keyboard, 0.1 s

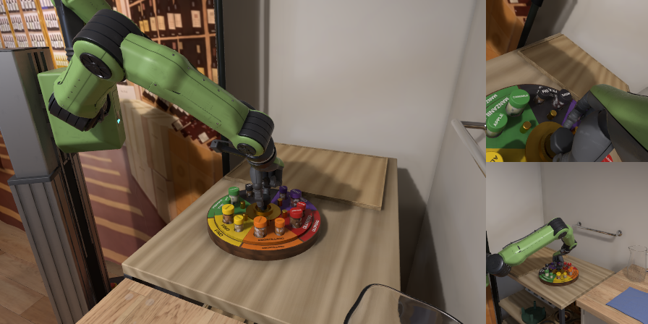R 43 367 659, 0 100 0, 39 0 92, 24, tips 13 20 125, 17 73 126, 6 45 70, -10 42 62. Base. Camera 444, -1 38 92, 100 2 0

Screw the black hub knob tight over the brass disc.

> x11 thumb -5 5 0 index 5 -4 0
